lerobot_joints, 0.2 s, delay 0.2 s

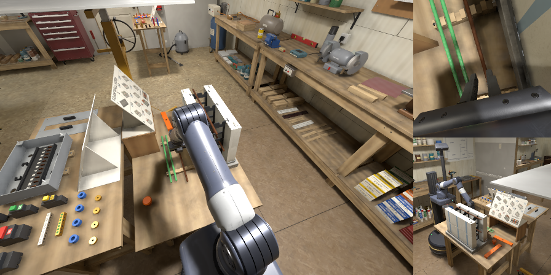R joints -7 74 62 -5 27 13, 681 64 107, 31 -1 -95, -3 -100 0, 20. Torso joints 574. Base. Head -20 47. Camera 17 126 920, 64 -24 -73, -35 -94 0
{"j1.pos": -6.7, "j2.pos": 73.6, "j3.pos": 61.8, "j4.pos": -5.3, "j5.pos": 26.8, "j6.pos": 12.8, "grip.pos": 18, "t1.pos": 574.3, "forward.pos": 0.0, "left.pos": 0.0, "turn_left.pos": 0.0, "pan.pos": -20.4, "tilt.pos": 46.9}

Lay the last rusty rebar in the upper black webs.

{"j1.pos": -6.6, "j2.pos": 75.9, "j3.pos": 60.7, "j4.pos": -5.2, "j5.pos": 25.5, "j6.pos": 12.8, "grip.pos": 18, "t1.pos": 574.3, "forward.pos": 0.0, "left.pos": 0.1, "turn_left.pos": 0.0, "pan.pos": -20.4, "tilt.pos": 46.9}
